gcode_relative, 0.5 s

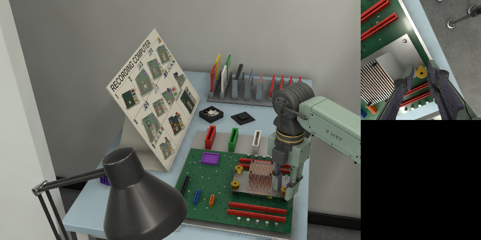R 511 160 64, 0 1 -100, -88 48 0, 26. Base. Camera 509 1024 809, 24 -81 -54, -97 -25 -5

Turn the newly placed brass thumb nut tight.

G91 G1 X-0.2 Y1.1 Z-0.2 A-0.3 B-0.3 C62.7 S26.5
